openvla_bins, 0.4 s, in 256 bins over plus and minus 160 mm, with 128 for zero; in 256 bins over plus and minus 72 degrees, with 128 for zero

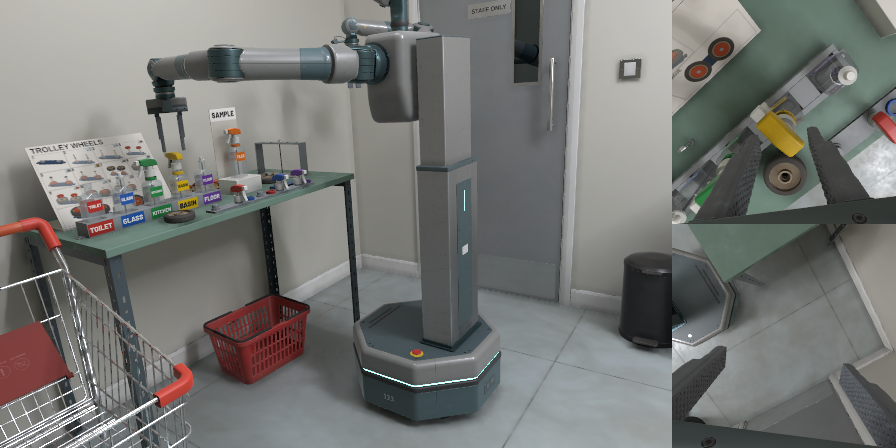R 85 -644 2342, 8 96 26, -24 -24 94, 125. L -558 -262 1733, 8 96 26, 94 -16 31, 52. Base. Camera 1222, -8 -96 -26

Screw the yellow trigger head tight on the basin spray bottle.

128 128 128 128 128 128 250 129 143 132 127 119 126 24 128 128 128
